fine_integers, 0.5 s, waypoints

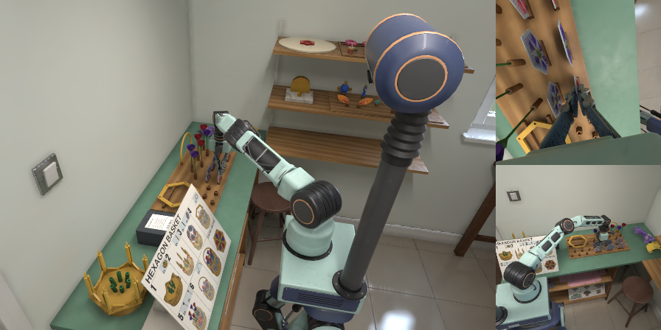R 425 -559 67, 0 0 -100, -100 0 0, 4. Base. Camera 141 705 970, 10 -83 -55, -99 -15 6
42511,-55942,6743,-22201,22212,-43,387,0,0,0

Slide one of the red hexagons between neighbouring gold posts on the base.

43667,-53008,10813,-22353,22080,-123,0,-1,11,0
